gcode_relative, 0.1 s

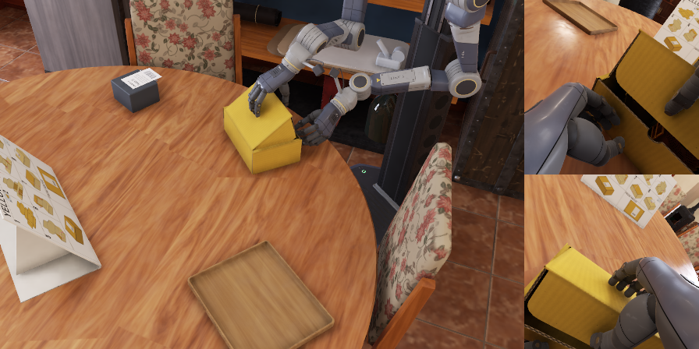R 539 13 136, 9 0 -100, 99 -8 9, 71, tips 14 2 124, 21 88 125, 4 89 125, -12 84 121, -27 86 109. L 463 50 56, 67 -51 -54, -57 -82 7, 17, tips 15 -31 124, 21 -62 125, 4 -63 125, -12 -63 121, -28 -65 109. Base. Camera 1171 1096 1038, -36 -64 -68, -88 48 2

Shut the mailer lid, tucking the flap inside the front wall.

T1 G91 G1 X0.1 Y-0.1 Z-0.3 A-0.4 B-0.2 C0.1 S54.5
T2 G91 G1 X0.0 Y0.0 Z0.0 A0.0 B0.0 C0.0 S17.8
